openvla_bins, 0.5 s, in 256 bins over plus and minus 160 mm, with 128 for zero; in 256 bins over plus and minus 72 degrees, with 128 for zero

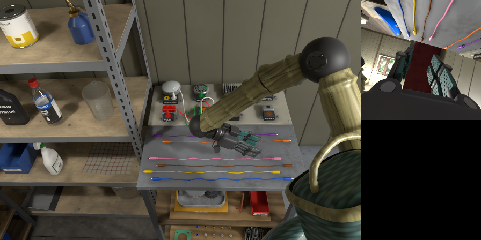R 286 102 1114, 92 34 19, 14 -74 66, 45. Base. Camera 1845, -9 -68 -73

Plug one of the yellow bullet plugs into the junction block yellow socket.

170 181 133 126 133 116 103 128 128 128
